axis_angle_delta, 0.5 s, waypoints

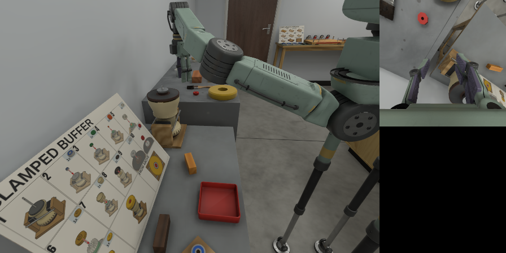R 682 -386 234, 0 0 -100, -48 88 0, 59. Camera 620 438 470, 4 -85 -52, -100 -3 -4

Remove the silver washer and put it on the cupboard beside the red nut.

position: 6.2 11.4 4.5; rotation: 0.93 -0.37 0.07 0.5
